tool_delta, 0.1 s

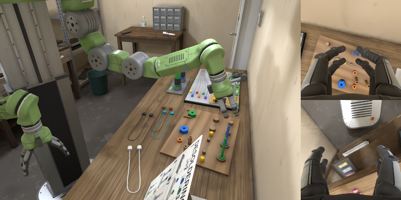R -414 586 555, 0 100 0, 78 0 63, 126, tips 18 -74 147, 18 74 147, -18 74 147, -18 -74 147. L 299 456 664, 41 91 -7, -18 0 -98, 26, tips 19 21 147, 18 -21 147, -18 -21 147, -18 21 146. Base. Camera 1427, -1 51 86, 100 3 0

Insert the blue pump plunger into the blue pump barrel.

R500500500 L506524514497502504499t500500500i500500499m500500499r500500500 B500500500
